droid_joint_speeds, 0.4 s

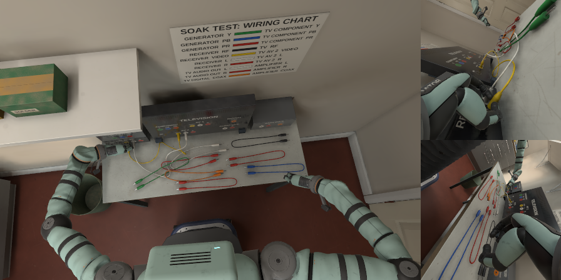R joints 88 126 -112 129 147 -27 -99, 349 -401 125, 39 -12 -91, 29 96 0, 8, tips 14 25 91, 15 54 92, 5 37 62. L joints 51 60 -56 65 -48 62 44, 576 269 23, 37 -36 -86, 2 93 -38, 2, tips 16 -28 91, 15 -48 91, 6 -37 53. Torso joints 201. Base. Camera 224 -50 1218, 28 -4 -96, -12 -99 0

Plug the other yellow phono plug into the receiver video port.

[0.00, 0.01, 0.00, 0.00, 0.00, 0.00, 0.00, 0.90, 0.000, 0.000, 0.000, 0.000, 0.000, 0.000, 0.000, 0.000, 0.000, -0.03, 0.04, 0.01, 0.07, 0.01, -0.03, 0.01, 1.00, 0.003, -0.007, -0.005, 0.001, 0.003, -0.001, 0.000, -0.003, -0.003, 0.000, 0.000, 0.000, 0.000]
